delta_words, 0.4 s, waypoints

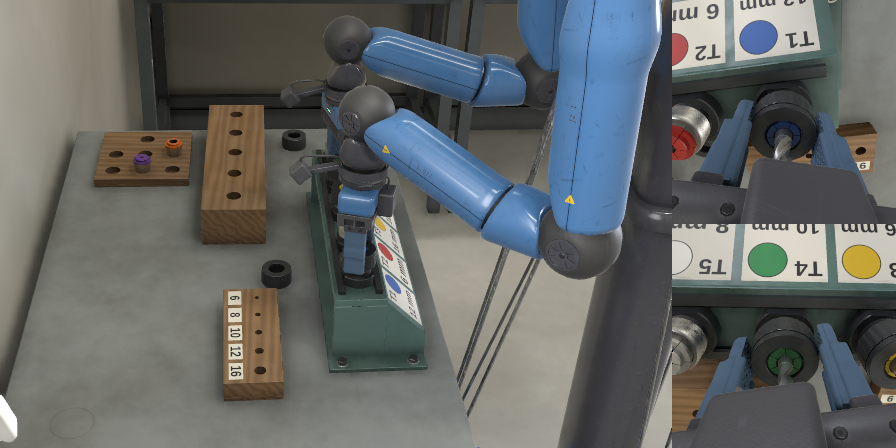R 39 793 1397, 0 100 0, 30 0 -96, 53. L 62 791 1143, 0 100 0, -22 0 -97, 49. Base. Camera 947, 2 54 84, 100 -4 0

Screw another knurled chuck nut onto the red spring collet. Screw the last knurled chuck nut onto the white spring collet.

R up 3 cw 1 open 11 L right 1 up 3 cw 1 open 15 B500500500
